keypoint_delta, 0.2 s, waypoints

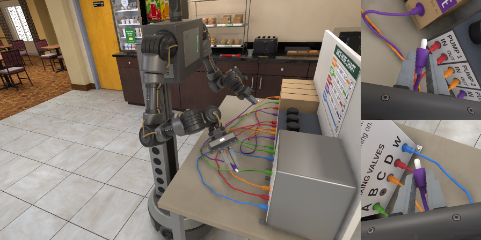R 165 546 625, 36 73 -57, -93 25 -27, 17. L 418 545 1193, 72 69 -2, 32 -37 -87, 17. Base. Camera 715, -3 47 88, 100 7 0

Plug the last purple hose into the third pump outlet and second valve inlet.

R527497503499500504532490507 L506496454494502491510490464 B500500500
